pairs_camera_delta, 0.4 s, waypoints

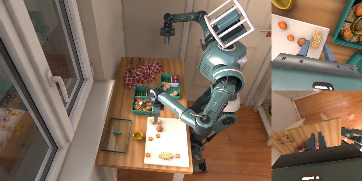R 251 -387 1746, 3 71 70, 99 5 -10, 13. L 123 160 1318, 4 72 69, 9 -69 72, 46. Base. Camera 1099, -3 -72 -70

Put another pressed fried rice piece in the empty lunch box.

R: position x=+0 y=+0 z=+0 | L: position x=+1 y=+14 z=+14 rotation rx=+0.0 ry=-0.4 rz=-0.3 grip=-3 | base forward=-1 left=+0 turn_left=+0.0
